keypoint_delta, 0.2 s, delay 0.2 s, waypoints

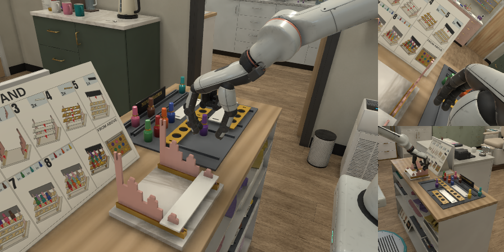R 67 379 670, -2 100 1, -89 -2 46, 42, tips 22 35 177, 33 98 178, 9 98 178, -14 57 94, -30 55 85. Base. Camera 509, 2 49 87, 100 -4 0

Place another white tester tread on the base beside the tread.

R530510598504500501496500507t500500500i500499500m500500501r500500501l500500500 B501501500
